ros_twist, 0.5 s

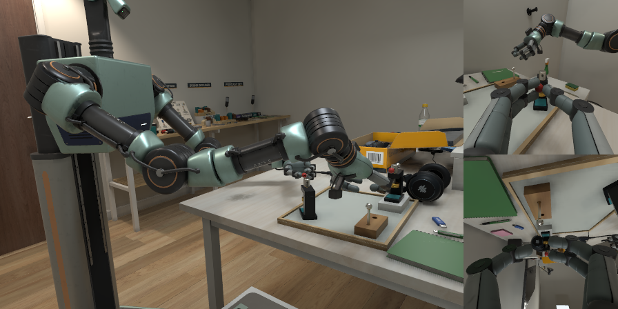R 759 -136 877, 46 61 -64, -80 60 0, 21, tips 0 -20 129, 12 18 130, -12 19 130. L 624 76 854, 14 -99 0, -99 -14 0, 4, tips 0 11 145, 12 -9 147, -12 -10 146. Base. Camera 587 -872 1108, -18 96 -19, 98 18 -6

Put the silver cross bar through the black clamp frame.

right_twist: {linear: {x: -0.002, y: -0.005, z: -0.023}, angular: {x: 0.00, y: 0.00, z: 0.00}}
right_gripper: {position: 0.022}
right_thumb: {thumb_x: 0.000, thumb_y: 0.000, thumb_z: 0.000}
right_index: {index_x: 0.000, index_y: 0.000, index_z: 0.000}
right_middle: {middle_x: 0.000, middle_y: 0.000, middle_z: 0.000}
left_twist: {linear: {x: 0.000, y: -0.001, z: -0.001}, angular: {x: 0.00, y: 0.00, z: 0.00}}
left_gripper: {position: 0.001}
left_thumb: {thumb_x: 0.000, thumb_y: 0.000, thumb_z: 0.000}
left_index: {index_x: 0.000, index_y: 0.000, index_z: 0.000}
left_middle: {middle_x: 0.000, middle_y: 0.000, middle_z: 0.000}
cmd_vel: {linear: {x: 0.000, y: 0.000}, angular: {z: 0.000}}
